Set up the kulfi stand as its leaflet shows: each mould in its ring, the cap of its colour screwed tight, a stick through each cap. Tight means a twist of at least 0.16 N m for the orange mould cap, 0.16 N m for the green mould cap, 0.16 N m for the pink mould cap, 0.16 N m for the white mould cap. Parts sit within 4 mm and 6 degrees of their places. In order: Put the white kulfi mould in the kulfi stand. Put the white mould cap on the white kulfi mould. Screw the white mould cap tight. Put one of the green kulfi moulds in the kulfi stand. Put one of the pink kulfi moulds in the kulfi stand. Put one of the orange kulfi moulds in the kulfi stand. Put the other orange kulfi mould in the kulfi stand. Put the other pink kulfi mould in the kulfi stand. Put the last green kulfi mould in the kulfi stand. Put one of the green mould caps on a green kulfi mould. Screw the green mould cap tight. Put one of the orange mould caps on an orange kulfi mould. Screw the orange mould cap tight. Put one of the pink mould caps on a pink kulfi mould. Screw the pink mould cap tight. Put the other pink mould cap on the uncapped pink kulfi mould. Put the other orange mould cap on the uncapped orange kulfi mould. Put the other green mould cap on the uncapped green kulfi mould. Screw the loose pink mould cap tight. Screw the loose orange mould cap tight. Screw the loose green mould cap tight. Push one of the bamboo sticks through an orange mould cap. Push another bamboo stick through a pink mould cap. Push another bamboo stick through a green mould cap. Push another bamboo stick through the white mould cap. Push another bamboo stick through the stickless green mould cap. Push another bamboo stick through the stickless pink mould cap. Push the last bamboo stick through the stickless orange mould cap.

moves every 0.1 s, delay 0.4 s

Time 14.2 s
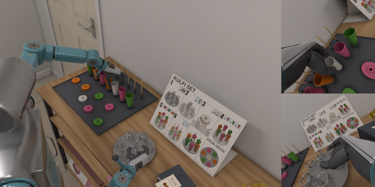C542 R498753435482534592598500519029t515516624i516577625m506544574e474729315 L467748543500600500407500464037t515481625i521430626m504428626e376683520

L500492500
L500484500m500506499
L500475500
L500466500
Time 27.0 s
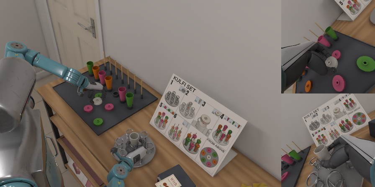C542 R496756446482534592598500519023t515520624i516574625m506544574e472733326 L447752512500600500417500444041t515482624i521427625m504426626e359680517

Rt501511498i501490498m500500497 L534491457500490500500
R500502500t501517496i502485496 L533491456500490500500
Rt501517496i502485496m500500497 L532492455500490500500
Rt501518495i502483495m500500497 L531491455500490500500
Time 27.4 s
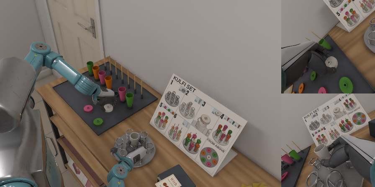C542 R496756446482534592598500519019t515523625i516571625m506544574e472733326 L464748495500600500426500433041t515482624i521427625m504426626e387684520

Rt501520494i502481494m500500497 L530491454500490500500e558501462
Rt501522493i502479493m500500497 L529491453500490500500e553497459
Rt501523493i502478493m500500497 L526492455500491500500e546490458
Rm500500497 L522493460500492500500e537483461
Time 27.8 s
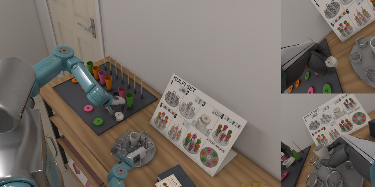C542 R496756446482534592598500519017t516524624i516569625m506544571e472733326 L478744477500600500437500422041t515482624i521427625m504426626e415685513

Rm500500497 L517494469500493500500e528480466
Rm500500497 L512496479500495500500e518483475
L507497488e509487486
hold
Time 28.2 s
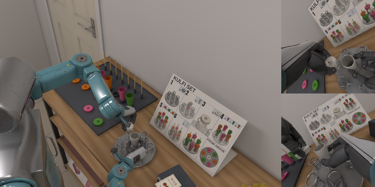C542 R496756446482534592598500519016t516525624i515568625m506544568e472733326 L490740457500600500450500414041t515482624i521427625m504426626e438684496

Rm500501498
hold
hold
L501502501t499487498i500508498m501506498
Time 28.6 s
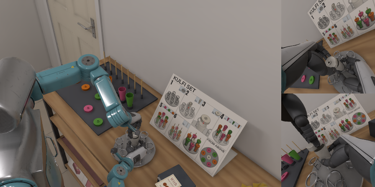C542 R496756446482534592598500519016t516525624i515568625m506544564e472733326 L496738447500600501456500410041t515482624i521427625m504426626e447677485

L502504501
L503506502501499501500
L503508502
L502508501
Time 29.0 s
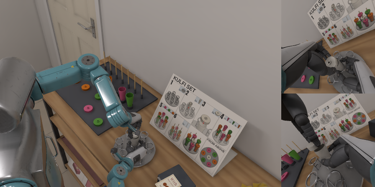C542 R496756446482534592598500519017t516525624i515568625m506545562e472733326 L496738447500600500456500410041t515482624i521427625m504426626e447676485

L501507501
L500506500
L500505500500502500500t502487498
Rt500523493 L500502500500512500500
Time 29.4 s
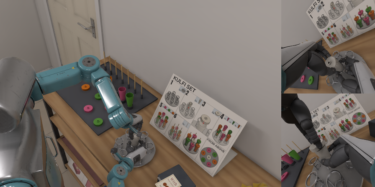C542 R496756446482534592598500519017t516525624i515568625m506545562e472733326 L497741448499600501457501410041t513482624i521428625m505426625e447678484

L500501500500524500500
L500502500500539500500e482490525
L500502500500551500500
L500501500500556500500
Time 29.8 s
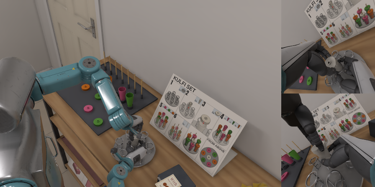C542 R496756446482534592598500519016t516525624i515568625m506545562e472733326 L497743448499600501454501411041t514483624i521428625m505427625e447679484

L499502500500557500500i500506499m500504499e466494534
L499502500500556500500
L499502500500554500500e476487518
Re502497500 L499502501499546500500
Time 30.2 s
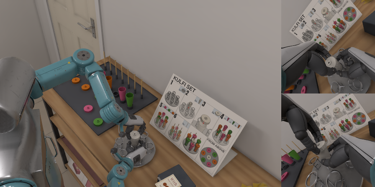C542 R496756446482534592598500519016t515525624i515568625m506545562e472733326 L497743447499600502412500453041t515483624i521428625m505427625e440676494

L500502501499537499500
L501502501499532499500
L501501502500530500500
L501502501500531500500e502518501
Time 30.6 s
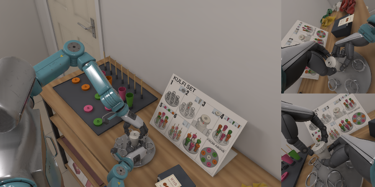C542 R496756446482534592598500519016t515525624i515568625m506545562e471733326 L496743447500600503405499530041t515483624i522428625m504427625e428672505

L501502501500532500500e500534503
L501502501499533500500e505539498
L501502502500539500500e511536491
L500502501500549500500i499506499
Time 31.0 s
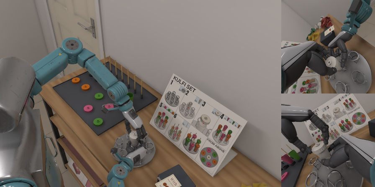C542 R496756446482534592598500519016t515525624i515568625m506545562e472732326 L496743447501600502428500569041t516483624i522428625m504427625e426669506

L500502501499548500500t499494500i499503500m500502500
L501502501499539500500t500501500i500501500m500501500
L501501501500524500500t500501500i500499500m500499500
L500502500501511500500t499502500i500499500m500498500
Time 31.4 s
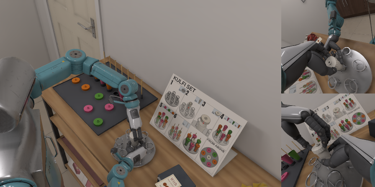C542 R496756446482534592598500519016t515525624i515568625m506545562e472732326 L496743447502600501474500596041t516483624i522427625m504427625e428683505

Lt499502500i500498500m500497500
Rt499523493i504478493 Lt499503500i500497500m500496500
L501497500500496501500t499505500i500493500m500494500
L502493501501489502500t498504500i500494500
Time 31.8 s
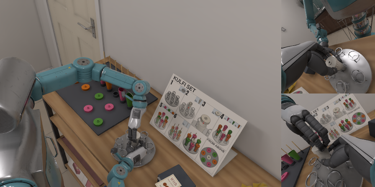C542 R496756446482534592598500519016t515525624i515568625m506545562e472732326 L496743448502600498521501598044t517485625i522426625m504426625e438688496

L502493501501475502500t499501500e486491515
L501497500500460501500t499499500e475489525
L500499500500454500500t500498500m500499500
L499500500499456499500
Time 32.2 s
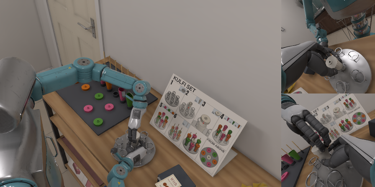C542 R496756446482534592598500519016t515525624i516568625m506545562e472732326 L496743448501600499518500598053t516489625i521421625m504421625e438688496

L500500500499458499500e482478514
L500500500499461500500
L500499499499464500500e497475501
L500500499500465500500
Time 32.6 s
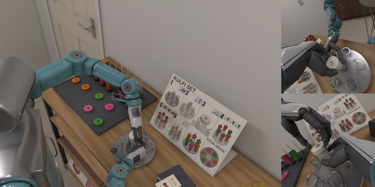C542 R496756446482534592598500519016t515525624i516568625m506545562e472732326 L496742448500600501463499593055t515489625i521419625m504419625e430684504

L500500499500464500500
L501500500499462500500
L502500500499459500500
L502500500500454500500
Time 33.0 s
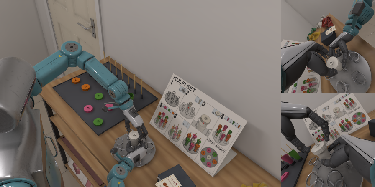C542 R496756446482534592598501519016t515525624i516568625m506545562e472732326 L496742448500600501419500559055t515488625i521419625m504418625e425675508

L502500500500449499500e528504477
L502500500500447499500
L502500501501448500500
L500501501501448501500e531506464
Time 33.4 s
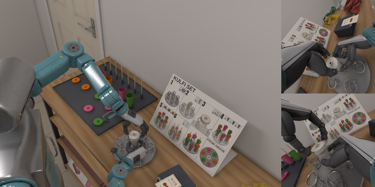C542 R496756446482534592598500519016t515525624i516568625m506545562e472732326 L496742447499600500400499506055t515488625i521419625m504418625e427674506

L500502500501454501500t500495500i500505500m500505500
L500505500501468500500
L500508500500482500500i500505500m500505500
L500505500500492501500t500496500i500505500m500505500
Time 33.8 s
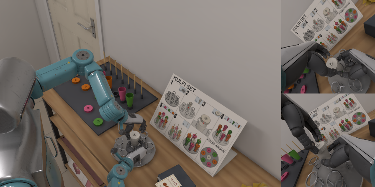C542 R496756446482534592598500519016t515525624i516568625m506545562e472732326 L497742448500600500424500436055t515488625i521419625m504418625e439677495

L500501500500503501500t500500499i500505500m500505500
Rt501523493 L500500500500516500500t500501500m500501500
L500501500500530500500t500497500i499500500e486491521
L500501500500544500500t500491499i500503499m500501499
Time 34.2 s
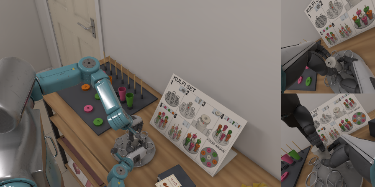C542 R496756446482534592598501519016t515525624i516568625m506545562e472732326 L497744448501600500456500410046t515484625i521424625m504423625e447680485

L499501500500553500500t500486498i500506499m500504499e469490537
L499501501500557500500t499486498i500507499
L499501501500557500500t499486498i499508499m500506499
L499501501500556501500e471491524
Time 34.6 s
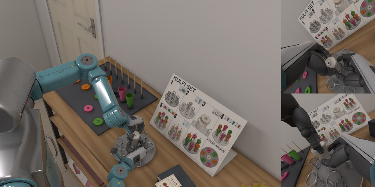C542 R496756446482534592598501519016t515525624i516568625m506545562e472732326 L497744447500600500431500428044t516484625i521426625m504425626e444679489

L499501502500551501500e481482513
L500501502499542500500
L501501503499535499500
L502501503499532500500
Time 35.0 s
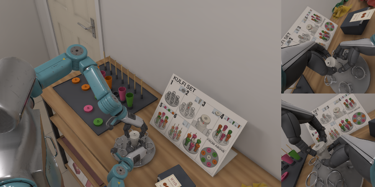C542 R496756446482534592598500519016t515525624i516568625m506545562e472732326 L496744447500600501400500501041t516482624i521427625m504426625e431676503

L503501503500531500500e501514501
R500501500 L502502502500533500500e502530501
L502502502500534500500t497486498i500507499e506538497
L502501502499539500500e512537490
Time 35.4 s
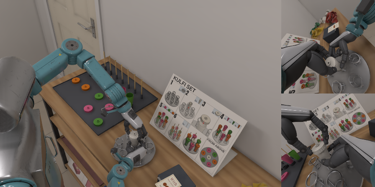C542 R496756446482534592598500519016t515525624i516568625m506545562e472732326 L495744447500600501418500558041t517482625i521427625m504426625e426671506

L502502502500547500500t495486497
L502502501500549500500
L502502500499541500500
L503501500499527500500
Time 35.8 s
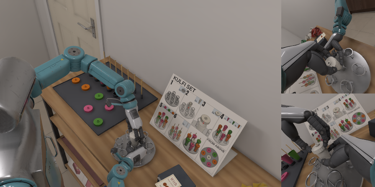C542 R496756446482534592598500519016t516525624i516568625m506545562e472732326 L495744448500600501455499589040t518482625i521428625m504427625e427680506

L503501501500513500500
hold
Lt495488498i500508498
hold
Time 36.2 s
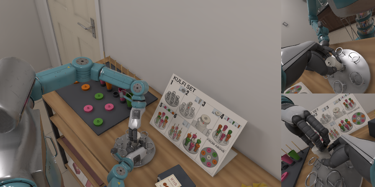C542 R496756446482534592598500519016t516525624i516568625m506545562e472732326 L495744448500600499516501599040t517482624i521427625m504426625e436689497

Lt497493499i500505499m500503499
Lt500499500i499500500m500501500
Lt500501500i499499500m500499500
Lt500501500i499498500m500498500
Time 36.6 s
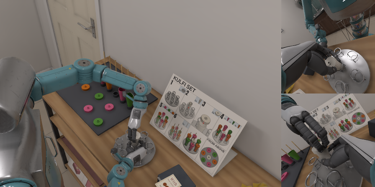C542 R496756446482534592598500519016t516525624i516568625m506545562e472732326 L495744448500600499522501597040t517482624i522427625m504426625e439689495

Lt499502500i500498500m500498500
Lt499502500i500498500m500497500
Lt499506500i500493500m500494500
Lt498506500i500493500m500495500
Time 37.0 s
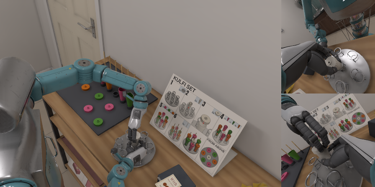C542 R496756446482534592598501519016t516525624i516568625m506545562e472732326 L495744448500600500522500597043t518483625i521425625m504425625e439689495

Lt498504500i500495500
Lt499500500i500499500
L500499500500497500500i500501500
L500495500500491500500
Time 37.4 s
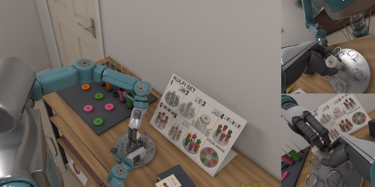C542 R496756446482534592598500519016t515525624i516568625m506545562e472732326 L496744448501600500522500598052t517487625i521420625m504420625e439689494

L500493500500479500500
L500496500500463500500e476491525
L500499500500454500500
L500500500500454500500
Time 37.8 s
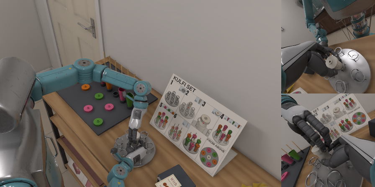C542 R496756446482534592598500519016t515525624i516568625m506545562e472732326 L496744448500600500519500598056t516489625i521418625m504418625e439689495

L500500499499456500500
L500500499499459500500
L500500500499461500500
L500500500499461500500
